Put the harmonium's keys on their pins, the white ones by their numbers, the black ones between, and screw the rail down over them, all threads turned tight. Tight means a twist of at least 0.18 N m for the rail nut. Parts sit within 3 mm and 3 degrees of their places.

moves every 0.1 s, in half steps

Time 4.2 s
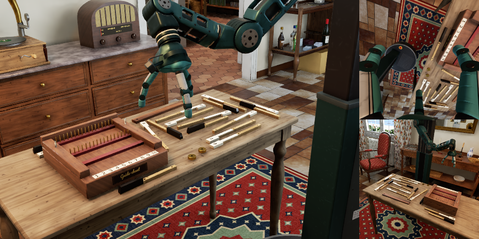C524 R495599499500600500454500589148t500416653i573542653m427542653e545565537

R500502500
R506504510500508500500t500506500i495497500m505497500
R514506522498520499500t500512500i490494500m510494500
R525512541497530501500t500511500i490494500m510494500
R535516557497540501500t500509500i491495500m509495500
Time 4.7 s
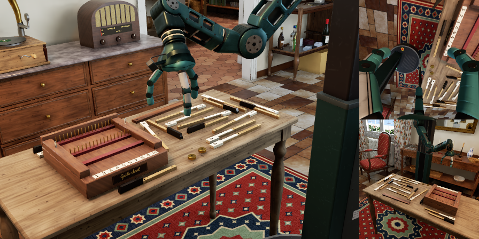C524 R499601505499600499469501595128t500428653i562536653m438536653e549570540

R542522574497546501500t500506500i491495500m509495500
R550526584500548500500t500505500i491495500m509495500
R556528591501546498500t500505500i491495500m509495500
R558528595501544498500t500507500i491495500m509495500
R559530598503540499500t500508500i491495500m509495500
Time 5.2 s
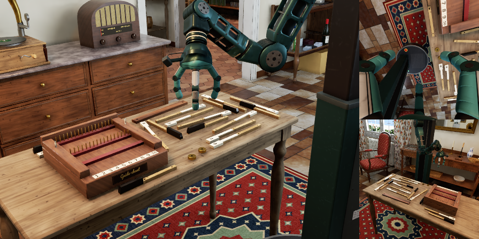C524 R513607528499600498511502599101t500438653i549528653m451528653e569584553

R561530598504540497500t500508500i490494500m510494500
R561528598502538496500t500508500i490494500m510494500
R561528598501538498500t500508500i490494500m510494500
R561528598503538499500t500508500i489494500m511494500
R561528598504538497500t500509500i489494500m511494500
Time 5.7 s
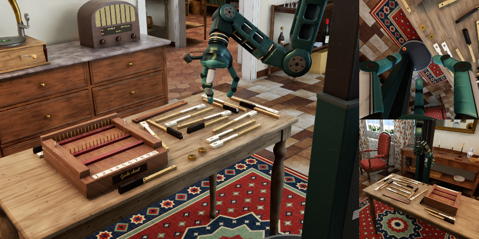C524 R530614554500600499545501589069t500450653i534520653m466520653e592591560

R562528597502536496500t500512500i489494500m511494500
R562528597501536498500t500512500i489493500m511493500
R564528598501538498500t500513499i495497499m505497499
R566530598502538496500t500513499i494497499m506497499
R567530597502538496500t500513500
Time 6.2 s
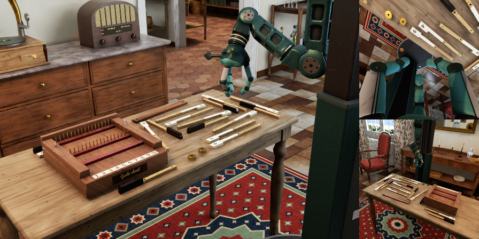C524 R548621579501600498573501568038t500470652i522513652m478513652e607592557

R565528596502538496500t500502499i494497498m506497498
R568528593502538496500t500509496i484491493m516491493
R571528592502538496500t500501500i501500500m499500500
R576530590504540497500t500509498i494497498m506497498
R580530588504540500500t500497502i507504504m492504504
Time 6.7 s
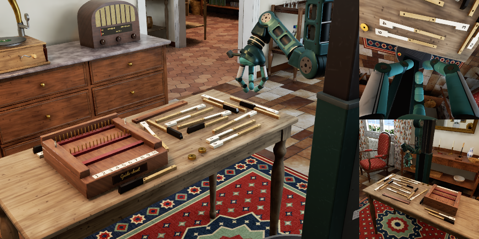C524 R567627602502600498593499537019t500479650i514508650m486508650e607592553

R584528583504538500500t500499500i501501501m499501501
R587526582504536500500t500498502i506503503m494503503
R592526580505532498500t500500501m497502501
R595524579505530498500
R597522580504528500500i501501500
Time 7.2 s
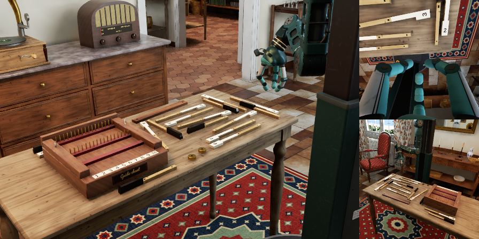C524 R589633620501600500600499510029t500477652i520511653m480511652e604592558

R601522580503526499500
R602520578503522499500
R599518575501518498500
R589514565500514500500
R576510554500510500500
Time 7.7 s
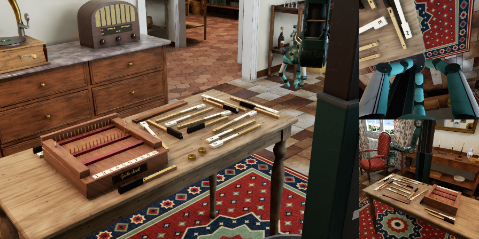C524 R617637640499600500599501489030t500477652i520512652m480512652e610590576

R560508542501506498500
R545506531501504498500
R526504519
hold
hold
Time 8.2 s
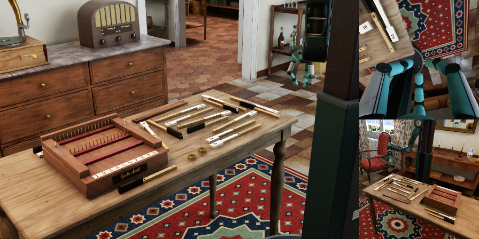C524 R625638646500600500599500487030t500477652i520512652m480512652e615588584

hold
hold
R500502500
R500504500
hold
hold
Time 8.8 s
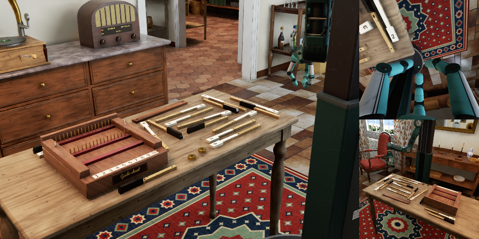C524 R625638646500600500599500487030t500477652i520512652m480512652e615588583

hold
B500500502
B500500507
B500500514
B500500521
B500500528
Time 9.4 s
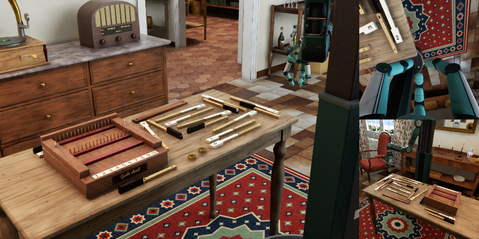C524 R620638646500600500600500491030t500477652i520512652m480512652e614588583

R497504501 B500500535
B500500542
B500500548
B500500553
B500500558
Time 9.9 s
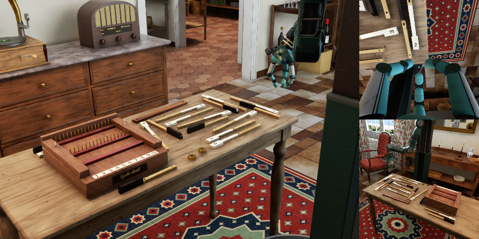C524 R602639646500600500600500508030t500477652i520512652m480512652e607588583

B500500563
B500500568
R498502499 B500500573
B500500576
B500500579
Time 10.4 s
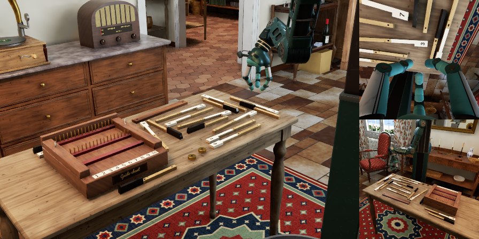C524 R575639639500600500594500534030t500477652i520512652m480512652e596588580

B500500582
B500500584
B500500586
B500500587
B500500587
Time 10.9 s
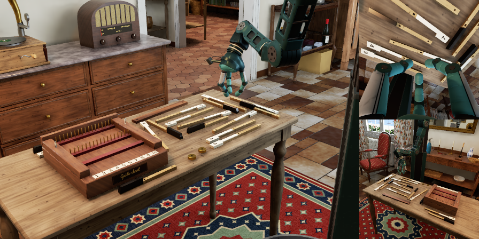C524 R547639623500600500579500561030t500477652i520512652m480512652e585588573

B500500587
B500500586
B500500585
B500500583
B500500581
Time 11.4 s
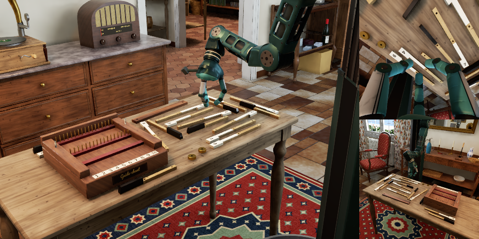C524 R525639598500600500556500583030t500477652i520512652m480512652e577588563

B500500578
B500500574
B500500569
B500500565
B500500560
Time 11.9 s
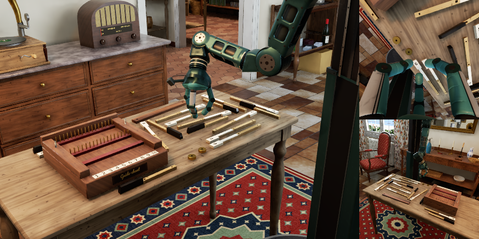C524 R514639576500600500535500594030t500477652i520512652m480512652e572588552

B500500555
B500500549
B500500543
R501502503 B500500537
B500500530
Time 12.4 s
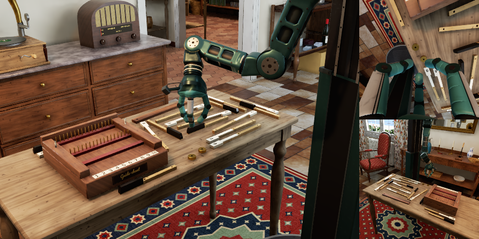C524 R509639558500600500518500598030t500477652i520512652m480512652e571588545

B500500523
B501500516
R499502502 B501500509
B501500502
B503500494
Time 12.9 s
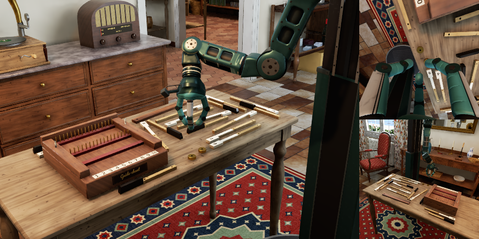C524 R508639553500600500513500599030t500477652i520512652m480512652e571588543

B507500485
B513500476
B518500468
B522499460
B526499452
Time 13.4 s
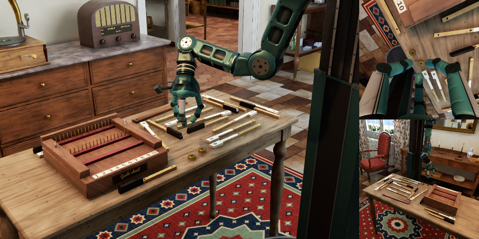C524 R502639560500600500524500597030t500477652i520512652m480512652e564588544

R499502502 B530498446
B533498440
B536498435
B539497430
B542497424
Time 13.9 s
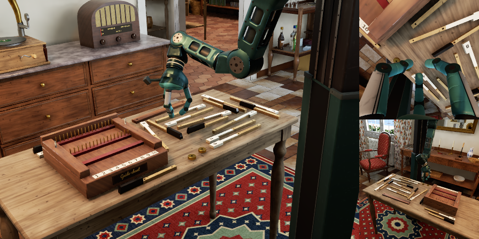C524 R493638580500600500547500588030t500477652i520512652m480512652e550588548

R499504502 B544497421
R499504502498502499500 B546497420
B547496416
B547496415
B547496416
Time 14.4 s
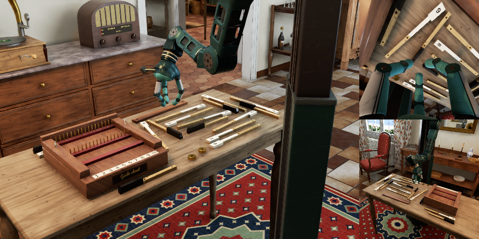C524 R487639606500600500572500570030t500477652i520512652m480512652e532588559

B547496418
R502502501 B546496418
B544496421
B542496425
B541497429
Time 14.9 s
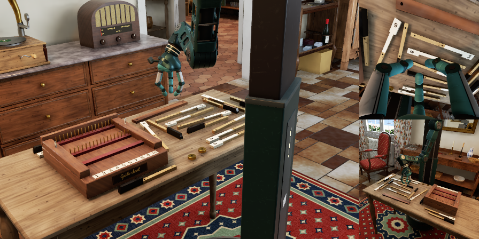C524 R489639633500600500589500545030t500477652i520512652m480512652e518588575

B538497435
R500502500 B534497440
B530498446
B527498454
B523498460
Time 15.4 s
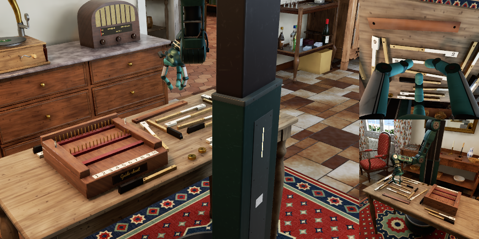C524 R495639651500600500597500526030t500477652i520512652m480512652e511588589

B518499467
B514499476
R499502497 B509499483
R499502497501498498500 B504499490
hold
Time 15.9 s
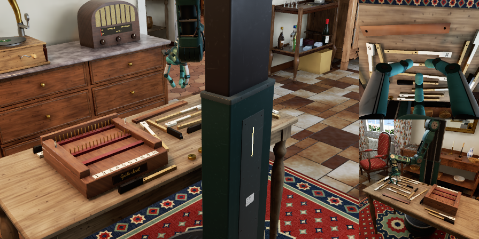C524 R497639656500600500598500521030t500477652i520512652m480512652e509588594

R501500498
hold
hold
hold
hold
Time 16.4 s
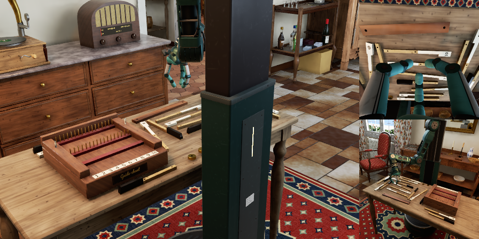C524 R498639656500600500598500521030t500477652i520512652m480512652e509588594

hold
R509516504500502500500 B500500500
R517532511500504500500
R522548515500506500500
R522560515
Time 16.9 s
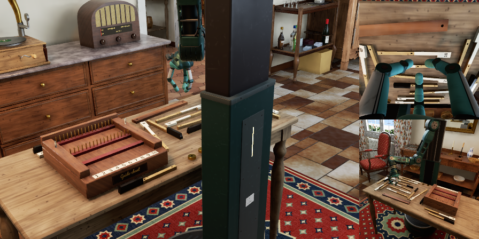C524 R501646658500600499598500517030t500477652i520512652m480512652e510587595

R514562509502504501500
R505558503502502501500
R501546498
R500532500
R500518500
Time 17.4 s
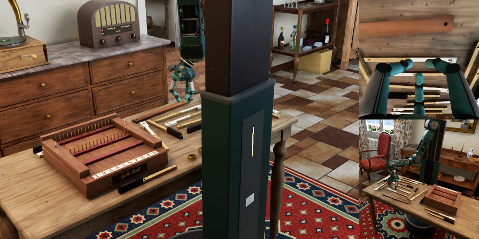C524 R503657658500600500599500517030t500477652i520512652m480512652e511586597

hold
hold
hold
R499524502
R499544502
R499550502
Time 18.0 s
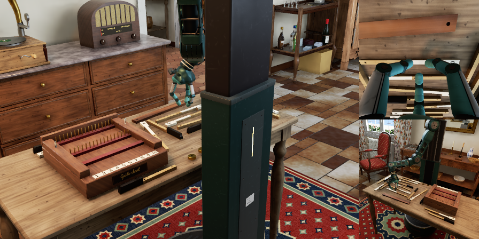C524 R503662658500600500599500517030t500477652i520512652m480512652e511586599

R499546502
R499536502
R500526500
R500514500500500500500
R500506500
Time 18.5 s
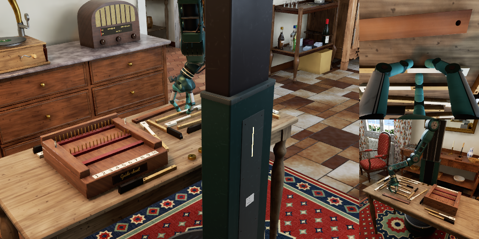C524 R503670658500600500599500517030t500477652i520512652m480512652e512584603

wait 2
Rt500505500i496498500m504498500
R500502500
Rt500505500i496498500m504498500
Rt500505500i496497500m504498500
Rt500505500i496497500m504498500
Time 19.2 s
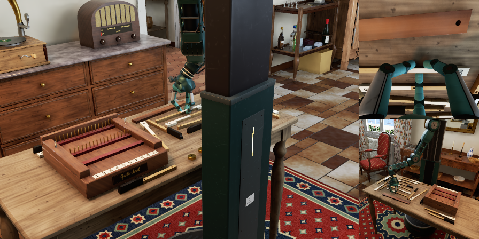C524 R503670658500600500599500517020t500482653i516509653m484509653e512584602

Rt500499500i495497500m500500499
Rt500498500i495497500
Ri494497499m500500499
Rt500501500i498499499
Rt500503499i497498498m503498499
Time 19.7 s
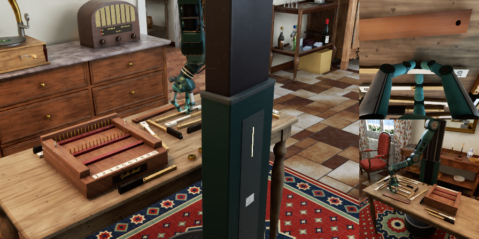C524 R503670658500600500599500517018t500482653i511507653m482510653e512584602

hold
hold
hold
hold
R500500500
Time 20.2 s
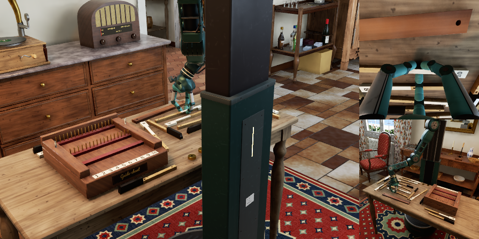C524 R503670658500600500599500517016t500484652i511506653m483510652e512584602

R499496502
R500486500
R500474500
R500466500
R500462500
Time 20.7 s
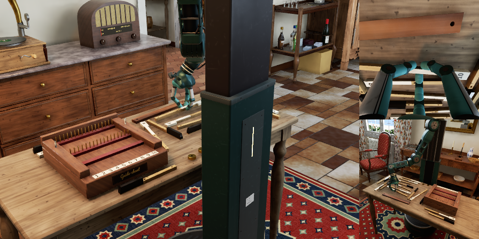C524 R503664658500600500599500517016t500484652i511506652m483510653e512585600

R500464500
R500470500
R500482500
R500494500
hold
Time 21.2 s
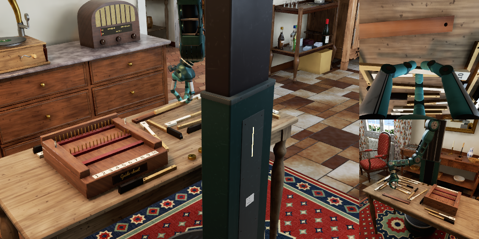C524 R502657658500600500599500517016t500484652i511506652m483510653e511586597

hold
hold
hold
R501502503
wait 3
R495502502500486500500
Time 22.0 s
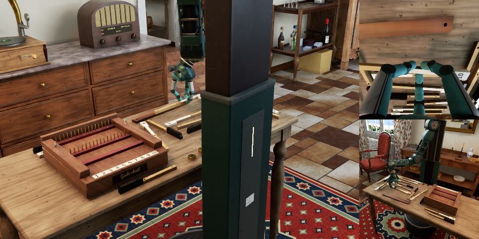C524 R503657659500600500598500517016t500484652i511506652m483510653e511586598

R492500503500470500500
R486500506498454499500
R481502507497444501500
R477502507497434501500
R474504507499428502500
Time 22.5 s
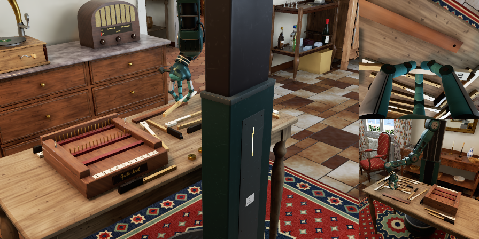C524 R498657660500600499579500562016t500484652i511506652m483510653e509582607

R472504507499424502500
R471504506498424499500
R471504504498426499500
R470504503498426499500
R470504501497424501500
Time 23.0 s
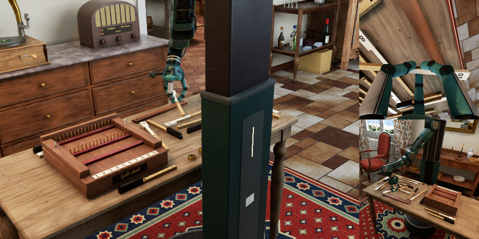C524 R490658661501600498521501598016t500484652i511506652m483510653e502574619

R470502499499424502500
R471502495500424500500
R470504492500426500500
R470504492498426499500
R472504489498426499500
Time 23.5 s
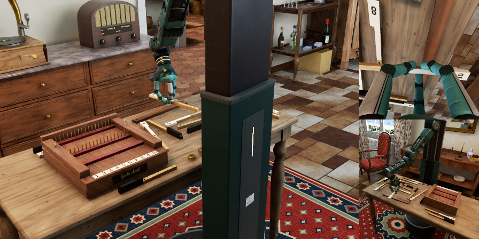C524 R483658660502600498454503589016t500484652i511506652m483510653e492571621

R471504486498424499500
R472504480500426500500
R470502474501426503500
R473498465500428504500
R474492458500430504500
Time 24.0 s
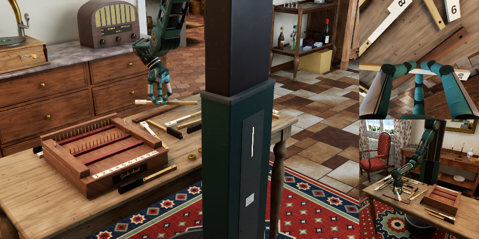C524 R476657653501600499408501540016t500484652i511506652m483510653e487580606

R476486453500430504500
R475480446500432504500
R476474439501436503500
R475468432499440502500
R475466428498440504500
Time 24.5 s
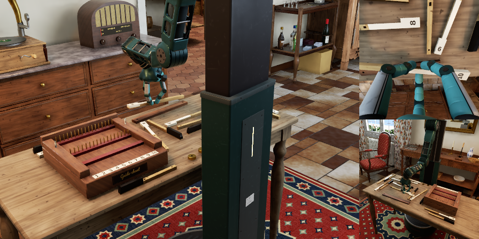C524 R469651639499600500401499487016t500484652i511506652m483510653e493589585

R476466426498442504500
R477466424498444504500
R476468422496444503500
R477472420497444501500
R477478415500446500500
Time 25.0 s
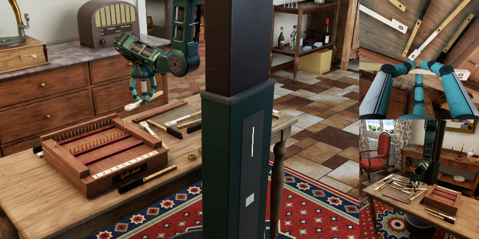C524 R462641616499600498424497435016t500484652i511506652m483510653e502592570

R478484412501446498500
R479490410501446498500
R481494411501446498500
R484496410501448498500
R484500408501448498500
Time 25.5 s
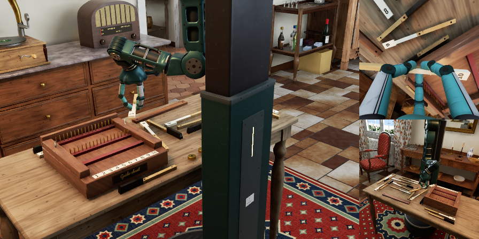C524 R457638592502600500464501407016t500484652i511506652m483510653e513592565

R490502406504446497500
R496502407503446499500
R507504412503450504500
R514508420502452505500
R517514437498460508500
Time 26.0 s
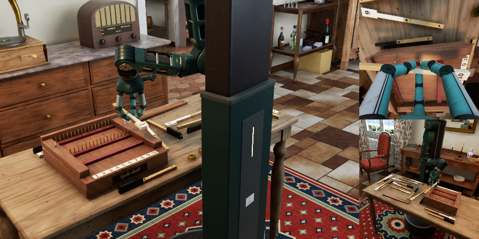C524 R457638572500600505507505400016t500484652i511506652m483510653e521591571

R516520457497470507500
R510530478497482505500
R502536492
R499528497
hold
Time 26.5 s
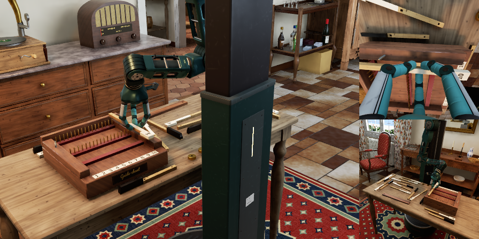C524 R459645565496600504521505402016t500484652i511506652m483510653e525590575

hold
hold
R499502497499500502500
R495504496
R495506496499500502500
hold
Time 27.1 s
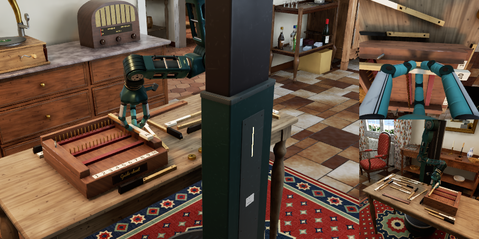C524 R459645565495600503521504402016t500484652i511506652m483510653e524590575

R500506500
R502508501
R502510501
R500512500
R500514500
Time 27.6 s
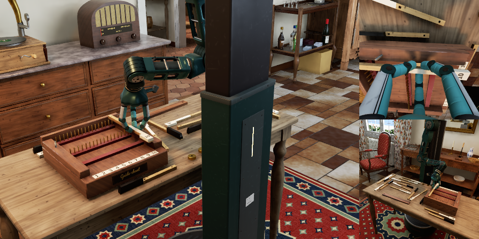C524 R459647565495600503521504402016t500484652i511506652m483510653e524590575

R498514499
R500510500
hold
hold
hold
Ri499499499
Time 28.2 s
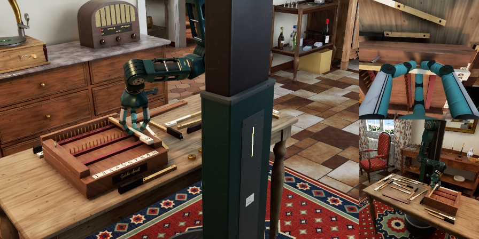C524 R459649565495600503521504402016t500484652i511506652m483510653e524590575

Rt500497500i503502499m501500499
Rt500494500i508504500m498501500
Rt500493501i509505501m497502500
hold
Rt500498500
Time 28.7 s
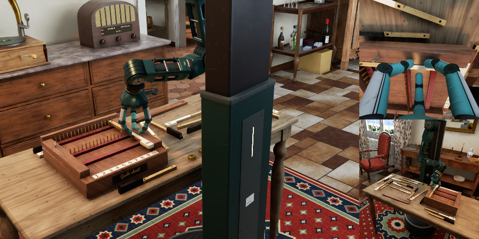C524 R459649565495600503521504402028t500478653i519511653m480511652e525590575

Ri502501500
R500502500
R500500500
R500498500
R500492500
R500480500
